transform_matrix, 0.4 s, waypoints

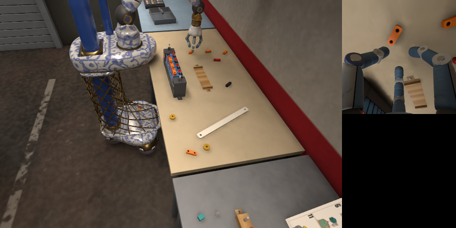R 480 18 913, 0 0 -100, 66 -75 0, 40, tips 0 -28 147, 24 14 147, -24 14 147. Base. Camera 73 -1148 1607, 15 64 -75, 98 -19 3
matrix: 0.753 0.659 -0.004 0.480 0.659 -0.753 -0.002 0.018 -0.004 -0.002 -1.000 0.913; gripper: 0.040; thumb: 0.000 -0.028 0.147; index: 0.024 0.014 0.147; middle: -0.024 0.014 0.147
base: 0.000 0.000 0.000

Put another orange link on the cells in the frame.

matrix: 0.752 0.659 -0.004 0.480 0.659 -0.753 -0.001 0.018 -0.004 -0.002 -1.000 0.913; index: 0.025 0.014 0.147; middle: -0.025 0.014 0.147
base: 0.001 0.026 0.000
